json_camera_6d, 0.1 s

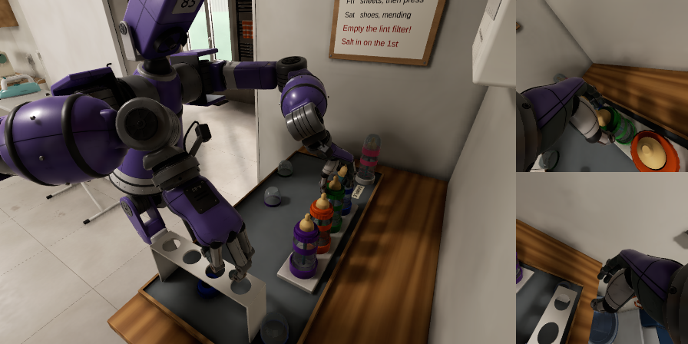R -52 133 422, 3 85 53, 74 34 -59, 42, tips 15 18 124, 24 75 125, 7 75 125, -10 40 66. L 210 36 742, 2 86 52, -90 25 -37, 62, tips 15 -8 124, 23 -85 125, 6 -85 125, -10 -40 66. Base. Camera 1477, -2 -85 -53
{"right": {"position": [-0.052, 0.133, 0.422], "rotation": [0.676, -0.408, 0.614, 0.737, 0.338, -0.585], "gripper": 0.042, "thumb": [0.015, 0.018, 0.124], "index": [0.024, 0.075, 0.125], "middle": [0.007, 0.075, 0.125], "ring": [-0.010, 0.040, 0.066]}, "left": {"position": [0.210, 0.036, 0.742], "rotation": [0.441, 0.456, -0.773, -0.897, 0.246, -0.367], "gripper": 0.062, "thumb": [0.015, -0.008, 0.124], "index": [0.023, -0.085, 0.125], "middle": [0.006, -0.085, 0.125], "ring": [-0.010, -0.040, 0.066]}, "base": [0.000, 0.000, 0.000]}

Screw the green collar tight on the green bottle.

{"right": {"position": [-0.051, 0.133, 0.423], "rotation": [0.675, -0.408, 0.614, 0.737, 0.339, -0.585], "gripper": 0.042, "thumb": [0.015, 0.018, 0.124], "index": [0.024, 0.075, 0.125], "middle": [0.007, 0.076, 0.125], "ring": [-0.010, 0.040, 0.066]}, "left": {"position": [0.209, 0.038, 0.742], "rotation": [0.797, 0.305, -0.521, -0.604, 0.430, -0.671], "gripper": 0.056, "thumb": [0.015, -0.012, 0.124], "index": [0.023, -0.083, 0.125], "middle": [0.006, -0.082, 0.125], "ring": [-0.010, -0.040, 0.066]}, "base": [0.000, 0.000, 0.000]}
